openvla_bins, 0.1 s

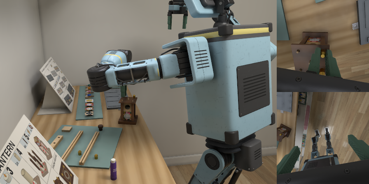R 228 -382 1439, -1 95 32, 80 -18 57, 110. L -80 12 1340, -2 95 32, 32 -29 90, 13. Base. Camera 578, 1 -95 -31

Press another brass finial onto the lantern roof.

128 128 128 128 128 128 255 128 130 129 128 128 128 0 128 128 128
